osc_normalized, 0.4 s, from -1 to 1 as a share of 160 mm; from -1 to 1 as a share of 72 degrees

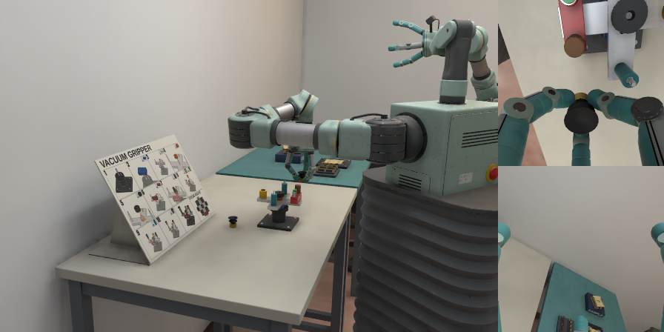R 424 -218 561, 82 57 -7, 58 -81 12, 142, tips 0 -82 147, 71 41 147, -71 41 147. L 435 153 140, 0 0 -100, 44 90 -1, 16, tips 0 16 146, 14 -8 146, -14 -8 146. Base. Camera -740 1062 538, 83 -50 -24, -51 -86 1

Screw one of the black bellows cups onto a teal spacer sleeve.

[0.000, 0.000, 0.000, 0.000, 0.000, 0.000, -1.00, 0.000, 0.000, 0.000, 0.000, 0.000, 0.000, 0.000, 0.000, 0.000, 0.123, 0.179, 0.118, 0.004, -0.004, 0.453, 0.98, 0.000, 0.000, 0.000, 0.000, 0.000, 0.000, 0.000, 0.000, 0.000, 0.000, 0.000, 0.000]
